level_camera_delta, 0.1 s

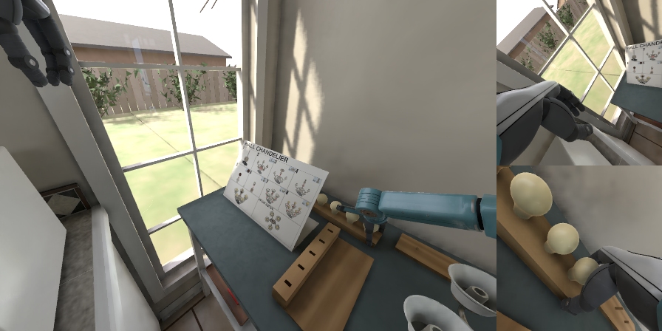R 460 515 411, 16 97 -19, 78 0 62, 68, tips 15 8 125, 21 93 128, 5 89 126. L -291 -2 275, 0 100 0, 27 0 -96, 30, tips 16 -24 124, 21 -69 125, 4 -69 125. Base. Head -16 28. Camera 538, 0 47 88, 100 0 0

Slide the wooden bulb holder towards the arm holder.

R500500500500500500501t500499500i500501500m500502500 L501500500t500500500i500500500m500500500 B500500500 E501500
